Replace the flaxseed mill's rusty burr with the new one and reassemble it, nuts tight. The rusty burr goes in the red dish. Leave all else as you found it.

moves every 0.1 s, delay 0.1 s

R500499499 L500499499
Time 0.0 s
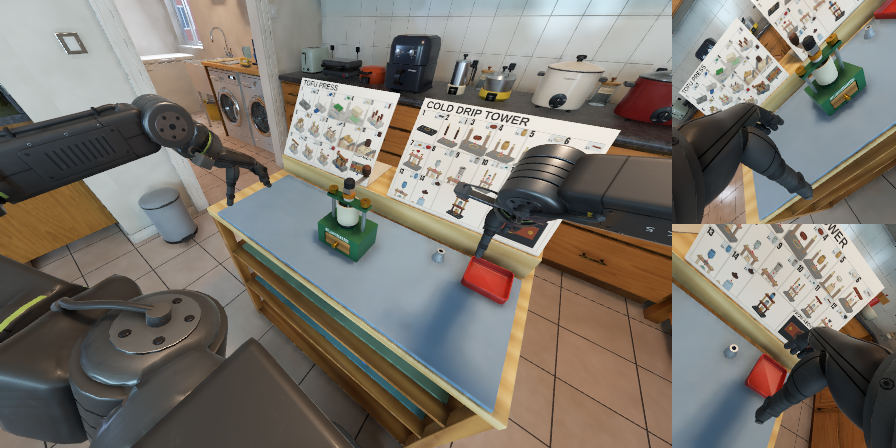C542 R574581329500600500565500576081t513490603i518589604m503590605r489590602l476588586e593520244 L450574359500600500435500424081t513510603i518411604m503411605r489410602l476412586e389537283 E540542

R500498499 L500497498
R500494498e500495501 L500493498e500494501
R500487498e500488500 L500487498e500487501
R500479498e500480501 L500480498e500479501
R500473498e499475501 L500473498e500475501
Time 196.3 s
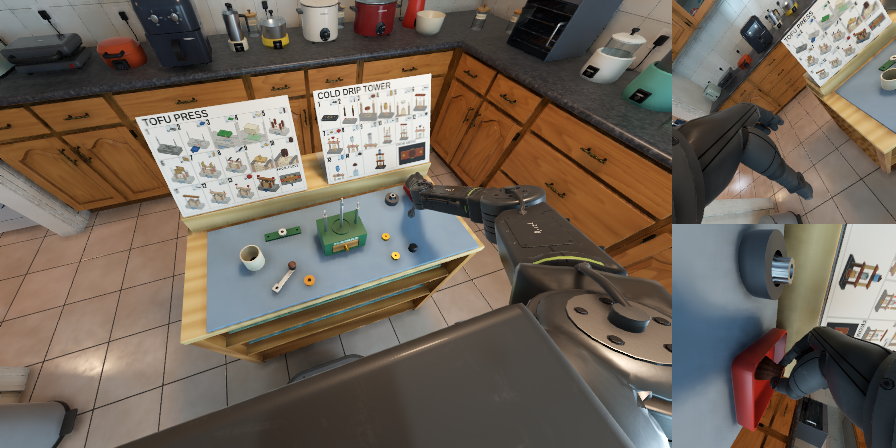C554 R580660406566562542446501584007t512526604i513553605m506538552r491536547l481536542e580583313 L362570261500600500529500404081t513510603i518411604m503411605r489410602l476412586e393533169 E483554

hold
Rt502513496i502488496
Rt501505499i501496499
Rt500499500i500501500
Rt500499500i500501500
Rt500498500i500502500
Rt500498500i500502500
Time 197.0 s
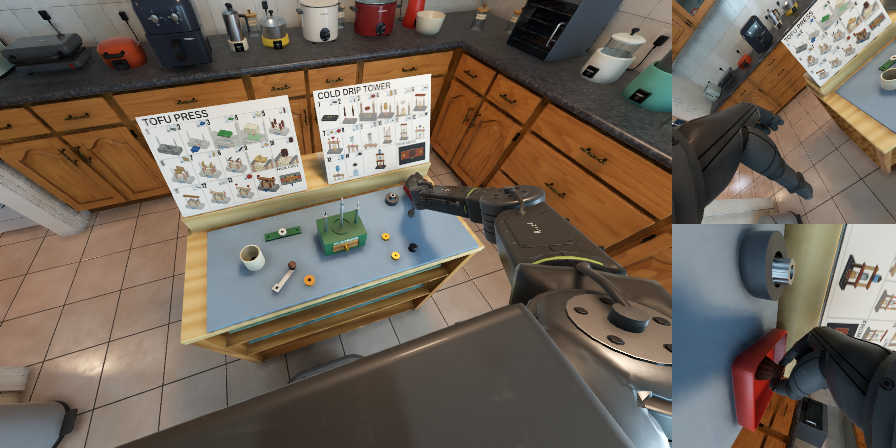C554 R580660406566562542446501584010t512524604i513555605m506538552r491536547l481536542e580583313 L362570261500600500529500404081t513510603i518411604m503411605r489410602l476412586e393533169 E483554

Rt500494500i500506500m500499501r500499501l500499501
Rt500493500i500506500m500499505r501498503l501497502
Ri500505500m500498506r500499505l501498505
Rm500499506r500499504l500499503
Rm500500505l500500502
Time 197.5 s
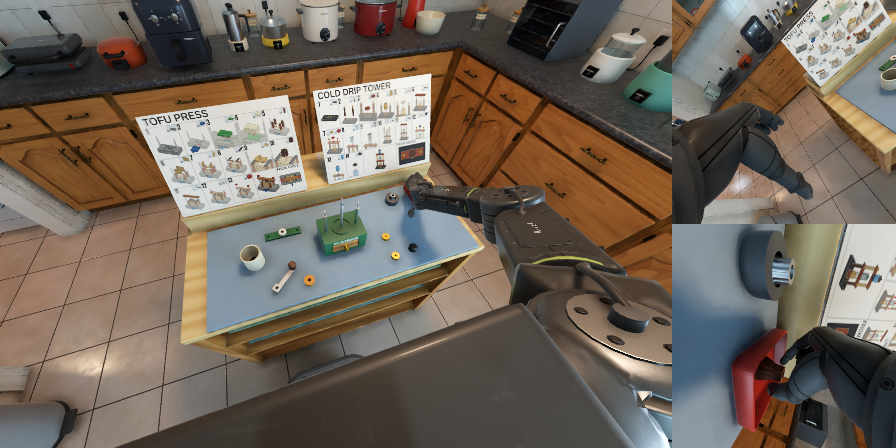C554 R580660406566562542446501584019t512517604i513561605m506537556r492534550l482533545e580583313 L362570261500600500529500404081t513510603i518411604m503411605r489410602l476412586e393533169 E483554

Ri500501500r500500502l500500501
R501497499m500500503r500500502
R499488498l500500501
R497476497r500500502l500500501
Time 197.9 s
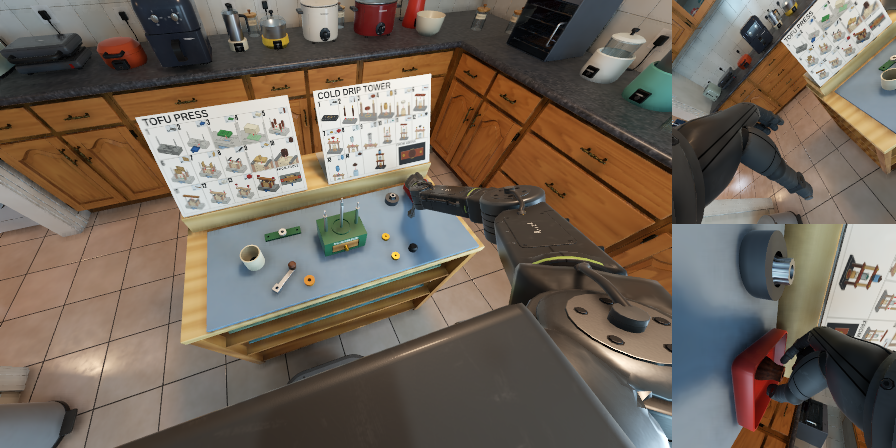C554 R580660406566562542446501584021t512516604i513562605m506537561r491534553l482533547e580583313 L362570261500600500529500404081t513510603i518411604m503411605r489410602l476412586e393533169 E483554

R496461497500498501500l500500501
R494452495500495501500r500500502l501500501e531465495
R480455487500490501500l501500501e530467493
R463466477499487501500l501500501e524474493
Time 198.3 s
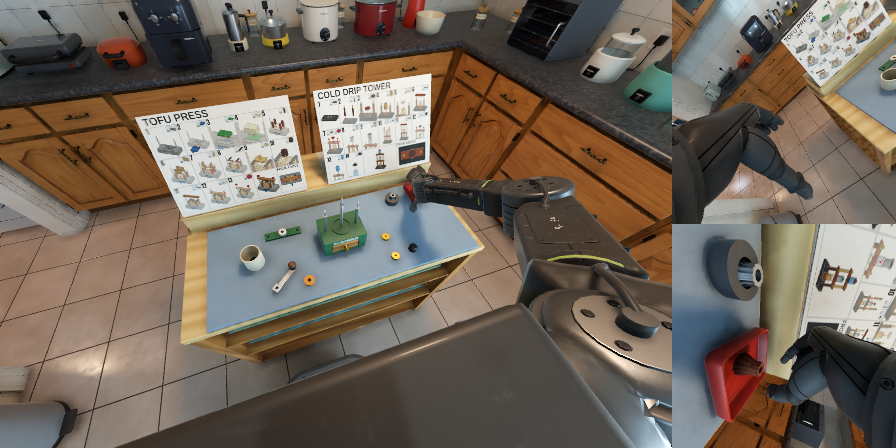C554 R579649405565562543444500583021t512516604i513563605m506536563r491534555l482533548e588576312 L362570261500600500529500404081t513510603i518411604m503411605r489410602l476412586e393533169 E483554

R447481469499485501500l500500501e515486494
R439493466499485501500l500500501e506495497
R439505466499484501500e499504500
R444516468499484501500e494511501
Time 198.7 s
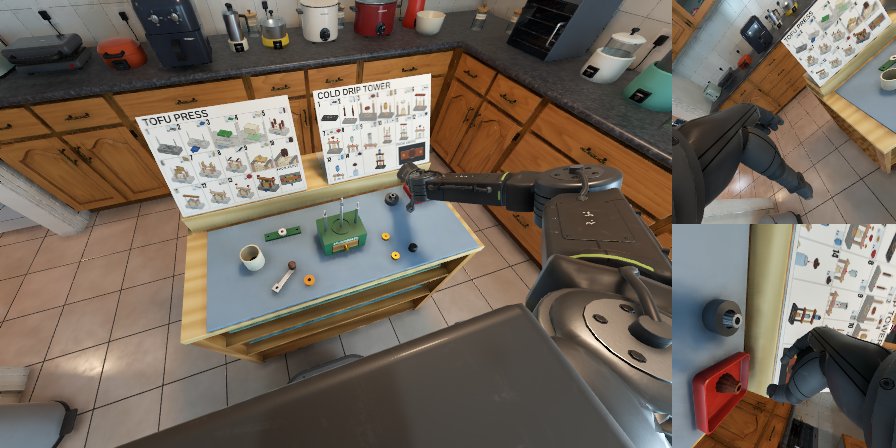C554 R564641397557563553432500573021t512516604i513563605m506536563r491534556l482533549e594569310 L362570261500600500529500404081t513510603i518411604m503411605r489410602l476412586e393533169 E483554

R459525476499486501500e491515502
R476529485500490501500e490516502
R491523493500494500500e493511501
Re496507500
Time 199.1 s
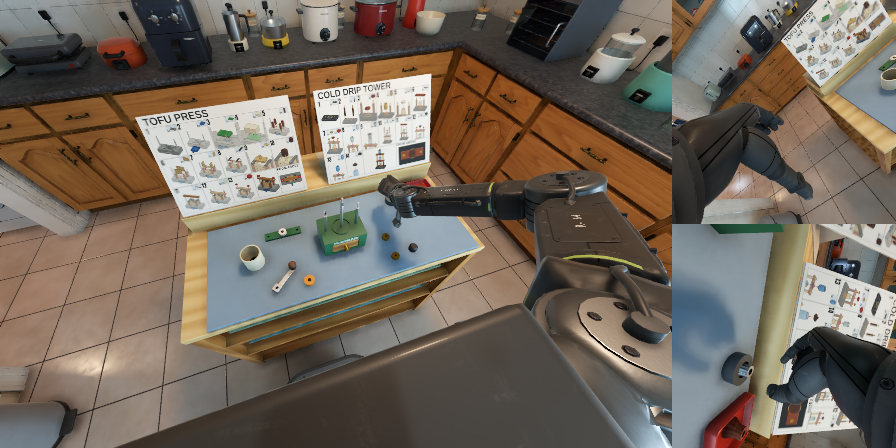C554 R548647389547564560421500561021t512516604i513563605m506536563r491534556l482533550e592573310 L362570261500600500529500404081t513510603i518411604m503411605r489410602l476412586e393533169 E483554

hold
hold
hold
hold
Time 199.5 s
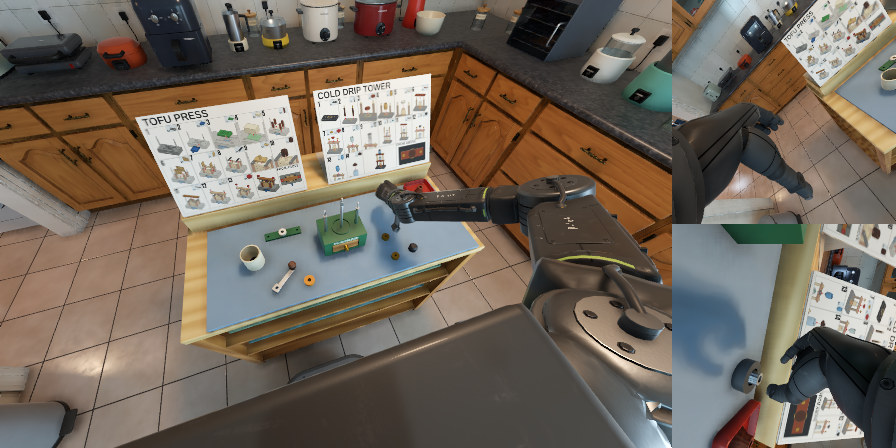C554 R547651389546564562420501559021t512516604i513563605m506536563r491534556l482533550e591575310 L362570261500600500529500404081t513510603i518411604m503411605r489410602l476412586e393533169 E483554

R504508505
R508515510
R511520513
R511520513
R511517512
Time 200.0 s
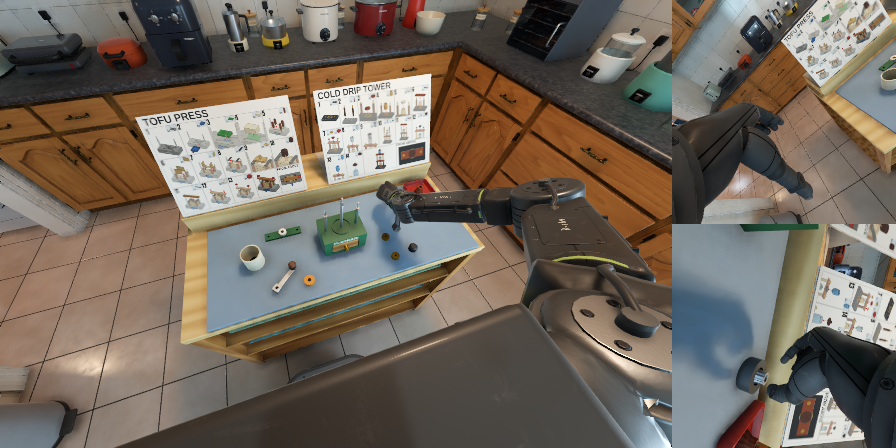C554 R549655391546564561420501560021t512516604i513563605m506536563r491534556l482533550e589577311 L362570261500600500529500404081t513510603i518411604m503411605r489410602l476412586e393533169 E483554

R509515510
R507509506
R503505503
hold
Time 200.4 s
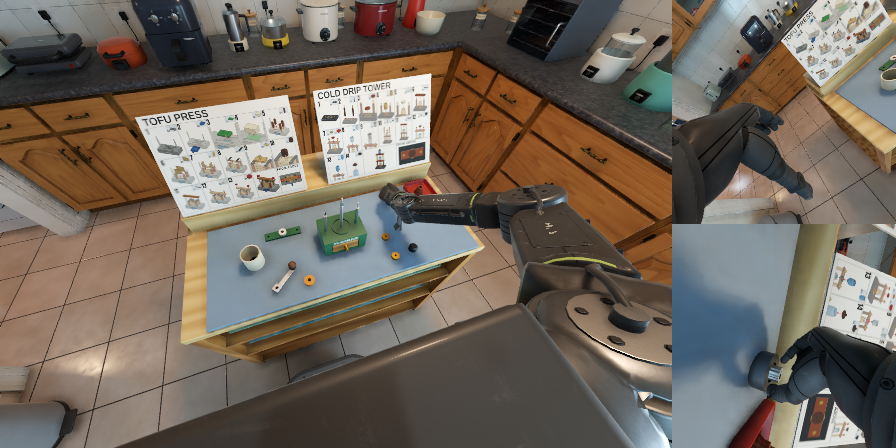C554 R552660395546564561420501559021t512516604i513563605m506536563r491534556l482533550e586581311 L362570261500600500529500404081t513510603i518411604m503411605r489410602l476412586e393533169 E483554

hold
R501499499
hold
Rt501505500i500496500
hold
Ri500496500
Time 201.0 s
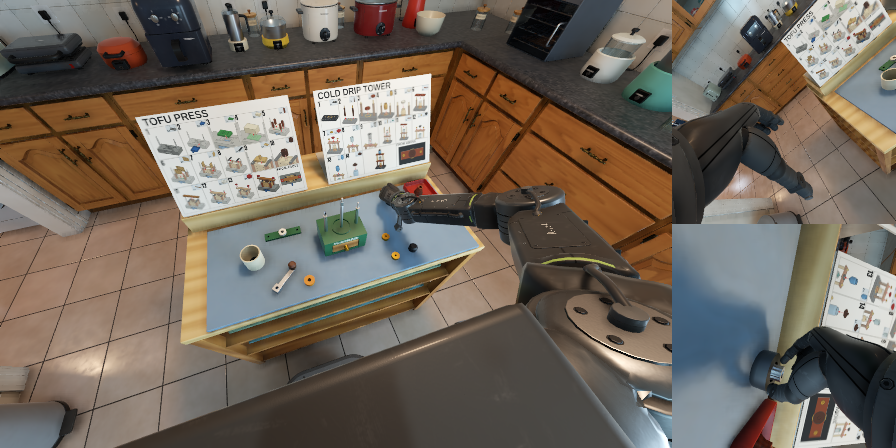C554 R553660395546564562420501559018t512518604i513561605m506536563r491534556l482533550e586581311 L362570261500600500529500404081t513510603i518411604m503411605r489410602l476412586e393533169 E483554

Rt500504500i500496500
Ri500496500
Rt500503500i500496500
Rt500504500i500496500
Ri500501500
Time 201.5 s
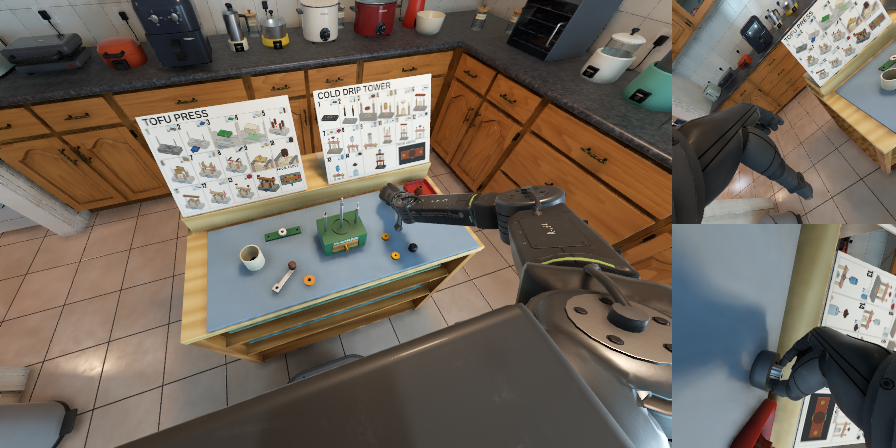C554 R553660395546564562420501559011t513523604i513556605m506536563r491534556l482533550e586581311 L362570261500600500529500404081t513510603i518411604m503411605r489410602l476412586e393533169 E483554

Rt500504500i500501500
Rt499500500i500498500
Rt500508498i501490498m500500499r500500499l500500499
Rt501515495i502482495m500500497r500500497l500500498
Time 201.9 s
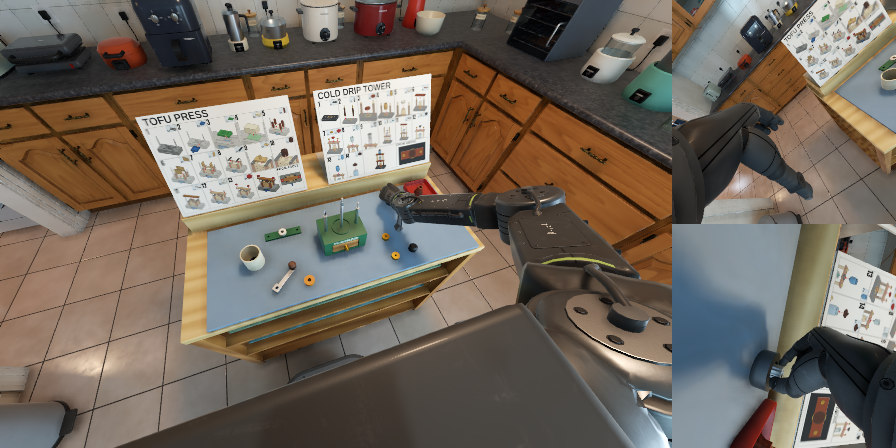C554 R553660395546564562420501559008t513526605i513556605m506536563r491534556l482533550e586581311 L362570261500600500529500404081t513510603i518411604m503411605r489410602l476412586e393533169 E483554

Rt502519493i503481493l501500498
Rt502520493i503481493m500500497l501501498
R501493499i503481493m500500497r500500498l501501498
R501483499500499501500t502516494i503484494r500500498
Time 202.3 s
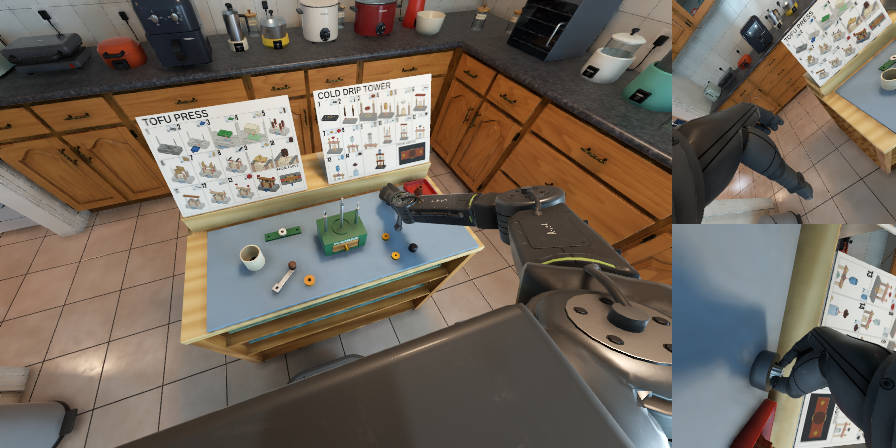C554 R552660395546564562420501559005t513527604i513553605m506536560r492534553l482533548e586581311 L362570261500600500529500404081t513510603i518411604m503411605r489410602l476412586e393533169 E483554

R501465500500496501500t501509497i502491497m500500497r500500498l500500498
R501445500500491500500r500500498l500500498e526461498
R501429499500487500500t499501500i500499500m500500497r500500498e532451494
R501420498500484500500t500502499i500497499r500501498l500500498e533445490
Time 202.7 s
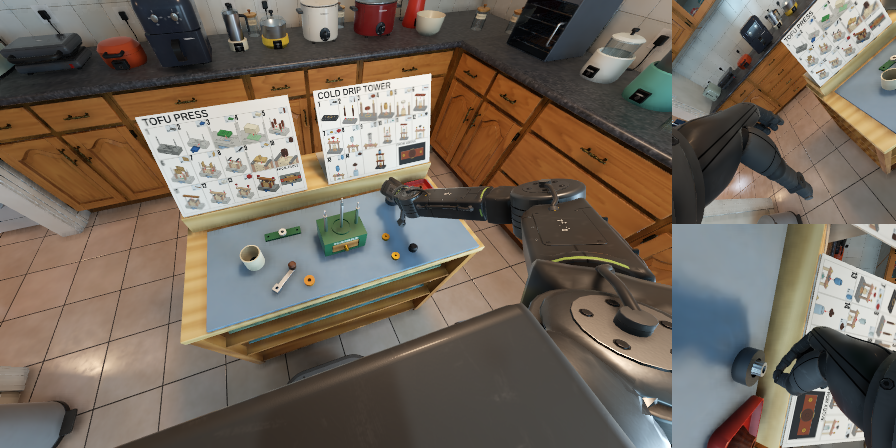C554 R552651395543564563417500556000t514535602i515545603m506537556r492534551l482534545e591575310 L362570261500600500529500404081t513510603i518411604m503411605r489410602l476412586e393533169 E483554

R498417494500482500500t499497503i499504503m499500507r500500505l500499505e531445486
R492416489500481500500i499503503r500500506e526445485
R483422481499479500500t499499502i499501502
R470430471499478501500t499504500i500496500e517456483 Le500497501
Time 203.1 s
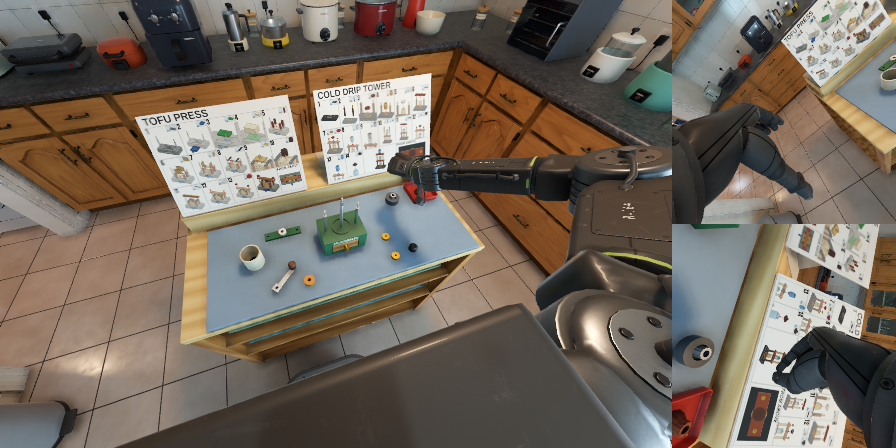C554 R551624394531564571408501539000t513533604i514548605m505536560r492534553l482533548e601557306 L362570261500600500529500404081t513510603i518411604m503411605r489410602l476412586e393533169 E483554

R463447464499478501500t500505500i501494500e513472485
R471468472500485501500t500503499
R484486484t501511496i502488496m500500498r500500499l500500499
R495496495500497500500t502516494i503484494m500500497r500500497l501500498
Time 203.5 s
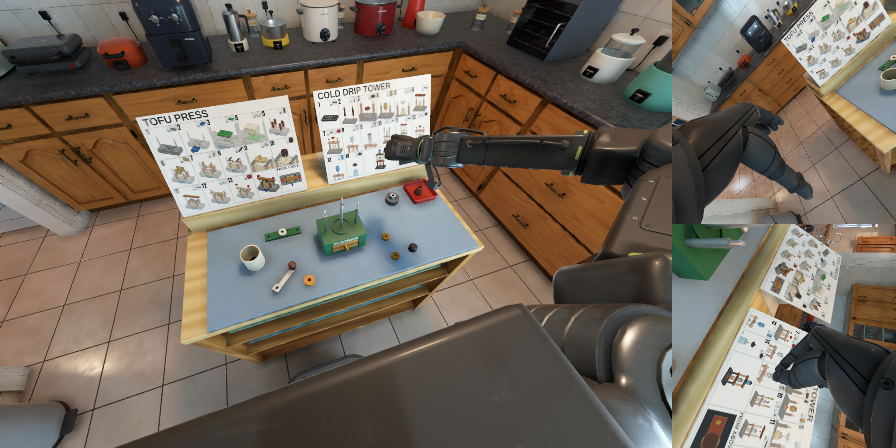C554 R541605385513564575401500517000t512535605i514545606m505537562r492534555l482533550e606546301 L362570261500600500529500404081t513510603i518411604m503411605r489410602l476412586e393532169 E483554

Rt501506498i501494498
Rt501505499i501495498m500500497l501500498
Rt501504499i501496499r500500498l500500498
R502500499m500500498
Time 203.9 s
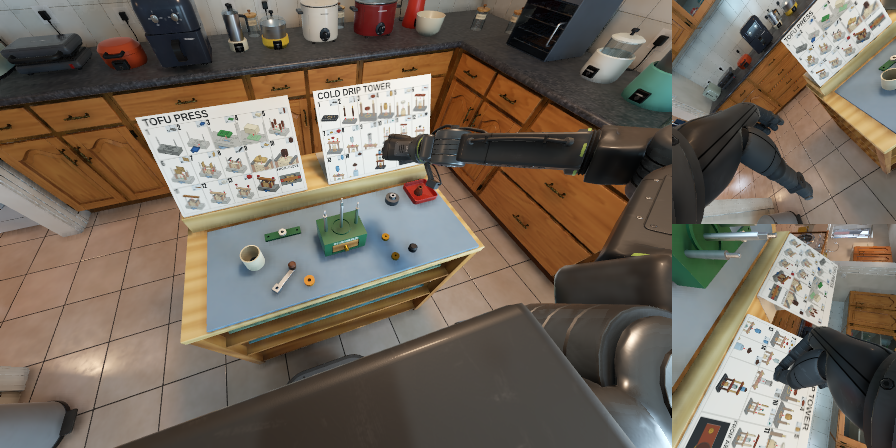C554 R539604384511564576401500515000t512536604i514544606m505537559r492534553l483533548e606545301 L362570261500600500529500404081t513510603i518411604m503411605r489410602l476412586e393532169 E483554

R511503505500503500500t500500499i500500499m501500500r500500499
R522509512500508500500t500488500i499510500m500500502r500500502l500500501
R524528515500514500500t500481500i498520501m500500504r500500502l500499502
R521548513500519500500t501482500i499518500m500500504
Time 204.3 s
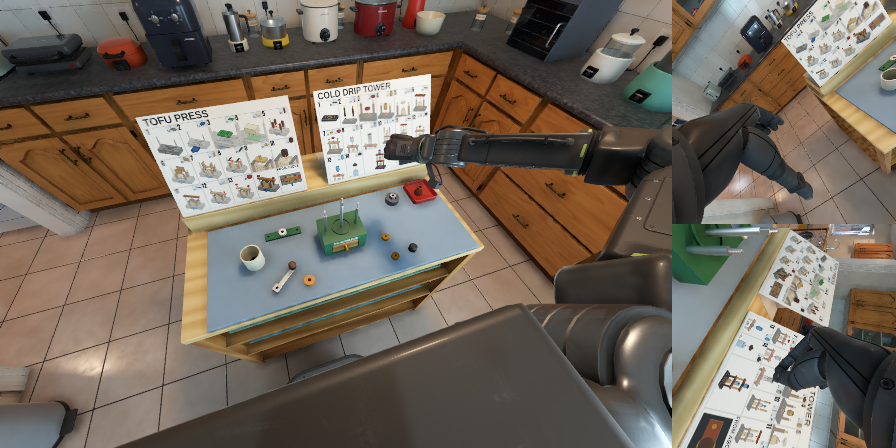C554 R542605386514564575402500517000t512533604i514545606m505537558r492534552l482533546e607546301 L362570261500600500529500404081t513510603i518411604m503411605r489410602l476412586e393532169 E483554

R512566507500521500500i499512499m500500502r500500502
R505573503501522500500m500500501l500500501
R500576500501521501500t500499500r500500502
R498575498501520501500
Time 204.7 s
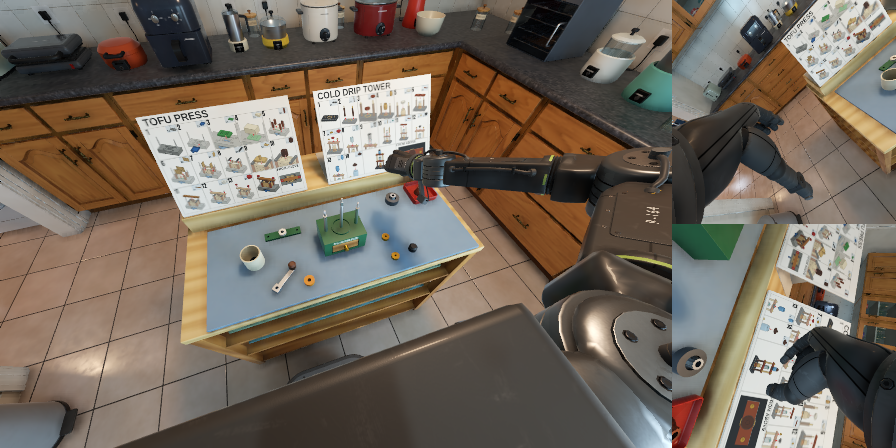C554 R548624389530565570408501539021t513516604i513563606m505536562r492534554l482532548e603559304 L362570261500600500529500404081t513510603i518411604m503411605r489410602l476412586e393532169 E483554

R498566498501517501500l500501501
R498552498501513500500i500499500
R499532498501508500500
R499516498
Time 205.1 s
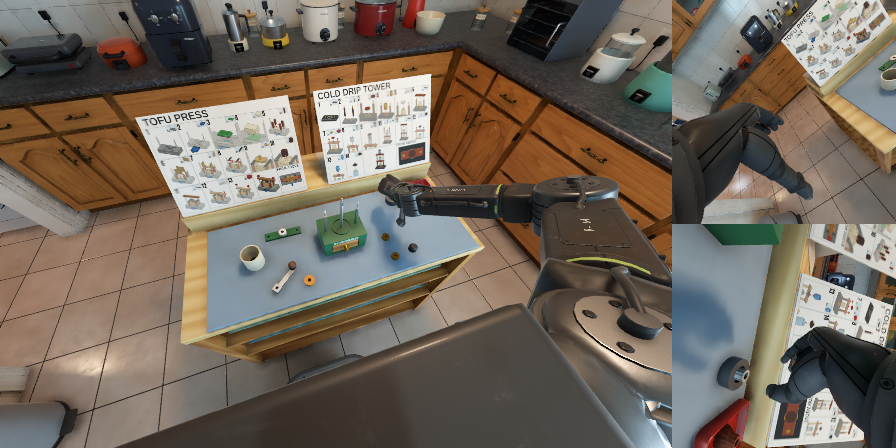C554 R548647389543565563418500557022t513516605i512563605m505536562r492534555l482533550e594574308 L362570261500600500529500404081t513510603i518411604m503411605r489410602l476412586e393532169 E483554

hold
hold
hold
hold
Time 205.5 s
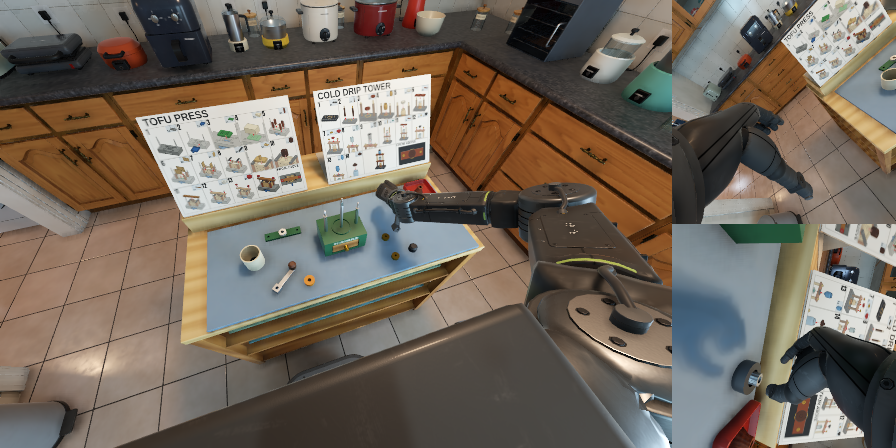C554 R547651389545564561420500560021t513516605i512563605m505536562r492534555l482533550e592577309 L362570261500600500529500404081t513510603i518411604m503411605r489410602l476412586e393532169 E483554

R505507505
R509515509
R511520513e488509504
R511519513
R511517512
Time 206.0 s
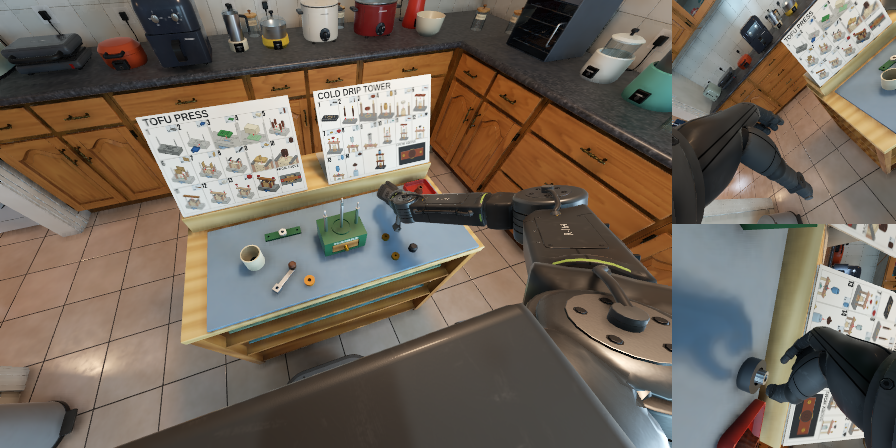C554 R549655391545565561420500560021t513516605i512563605m505536562r492534555l482533550e590579309 L362570261500600500529500404081t513510603i518411604m503411605r489410602l476412586e393532169 E483554

R509515510
R507510507
hold
hold
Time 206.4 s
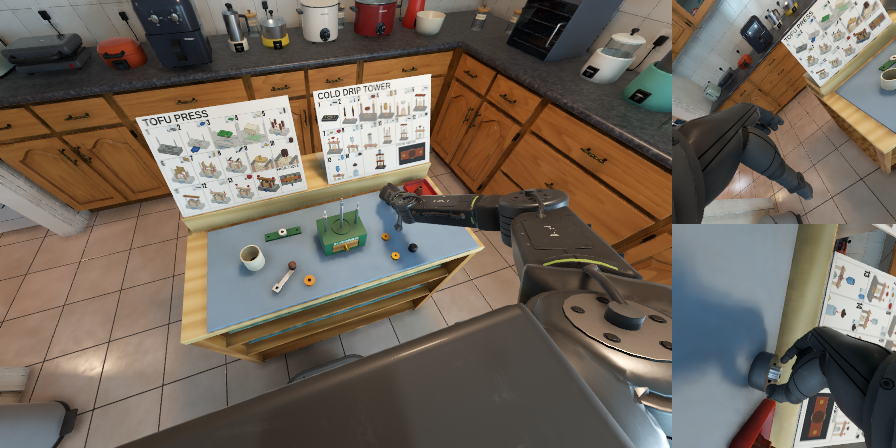C554 R553660395545565561420500559021t513516605i512563605m505536562r492534555l482533550e586582310 L362570261500600500529500404081t513510603i518411604m503411605r489410602l476412586e393532169 E483554

hold
hold
Rt500505500i500494500
R501499500
Rt500505500i500494500
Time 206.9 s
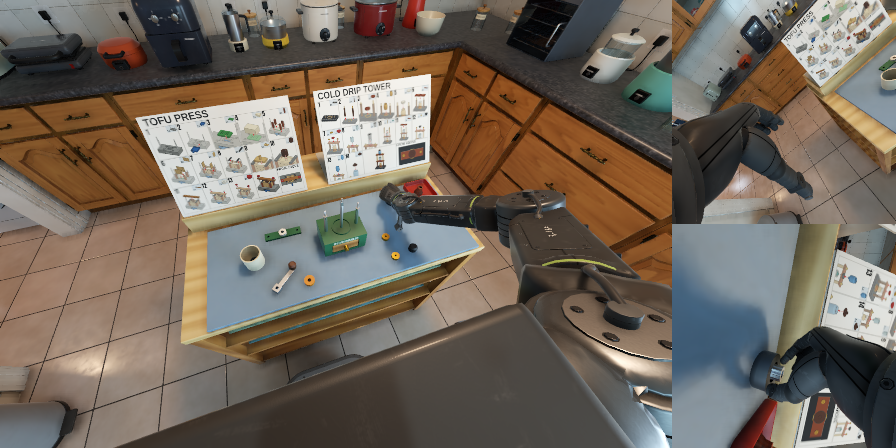C554 R553661396545564561420500559018t513518605i512560606m505536562r492534555l482533550e586583310 L362570261500600500529500404081t513510603i518411604m503411605r489410602l476412586e393532169 E483554

Rt500505500i500494500
Rt500505500i500494500
Rt500505500i501494500
Rt500504500i500499500
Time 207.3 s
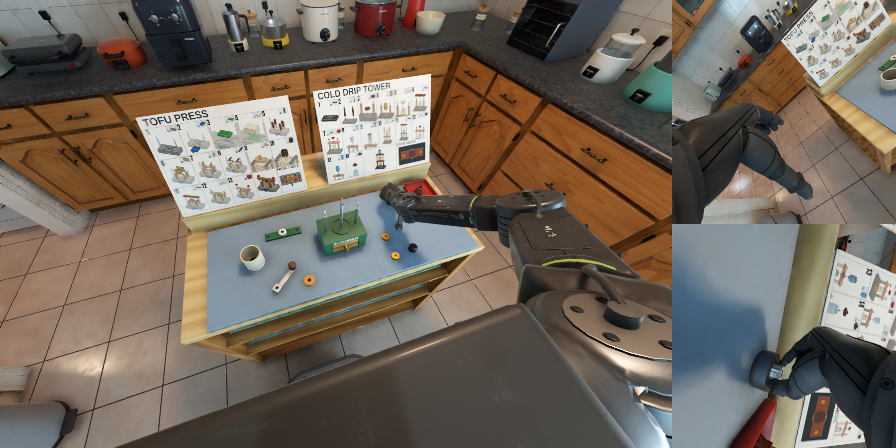C554 R553661396545564561420500559010t513523605i512555606m505536562r492534555l482533550e586583310 L362570261500600500529500404081t513510603i518411604m503411605r489410602l476412586e393532169 E483554

Rt500505499i501493498
Rt501513496i502484495m500500498r500500498l501500498
Rt502520492i504477490m500500497
Rt502522491i504477490r500500497
Rt502523491i504476490m500500497l500500498
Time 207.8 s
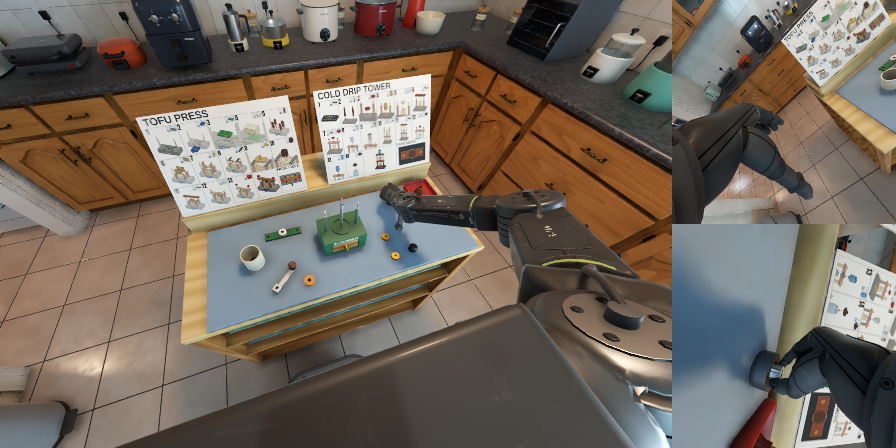C554 R553661396545564561420500560007t513524605i513553606m505537561r492534554l482533548e586583310 L362570261500600500529500404081t513510603i518411604m503411605r489410602l476412586e393532169 E483554

Rm500500497r500500498
Rr500500498l500500498
Rt503523491m500500497r500500498l501501498
hold
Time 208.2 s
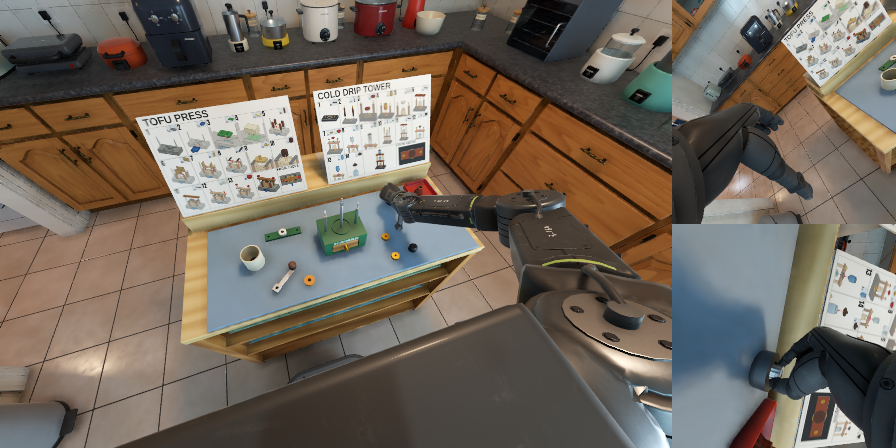C554 R553661396545564562420500559007t512525604i514552606m505537557r492533552l482533546e586583310 L362570261500600500529500404081t513510603i518411604m503411605r489410602l476412586e393532169 E483554

Rm500500498r500500498l500500498
Rm500500498r500500498l500500498
hold
hold
R500493499m500501499r500501499l500501499
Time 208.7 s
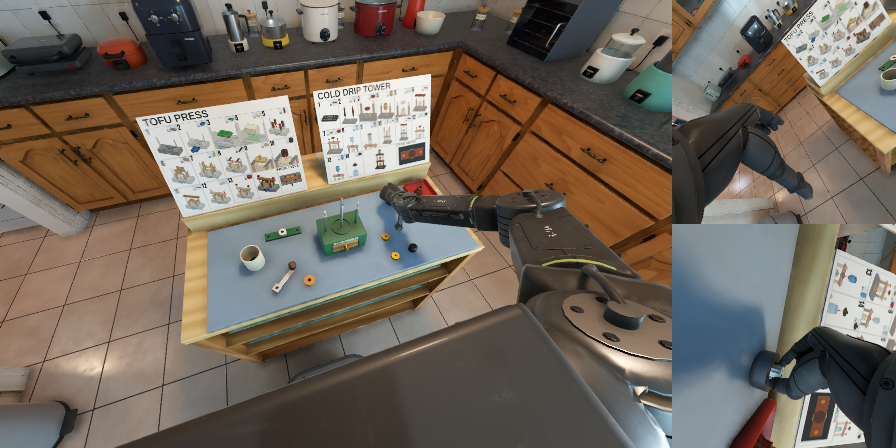C554 R553661396545564562420500559007t513525604i514552606m505537554r492533549l482534544e586583310 L362570261500600500529500404081t513510603i518411604m503411605r489410602l476412586e393532169 E483554

R501487499
R501480500
R501477499
R500481499t502522492r499501499
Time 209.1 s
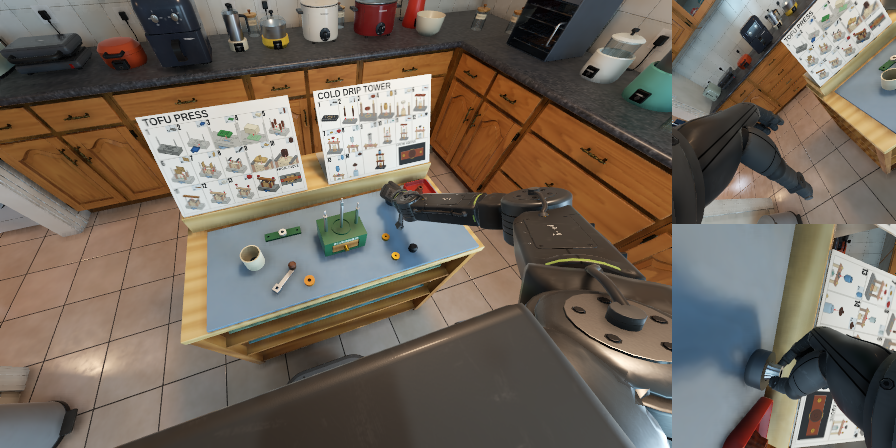C554 R553658395545565561420500559007t514526604i514552606m505538553r492534548l482535543e588581310 L362570261500600500529500404081t513510603i518411604m503411605r489410602l476412586e393532168 E483554

R500488499
R500495499
hold
hold
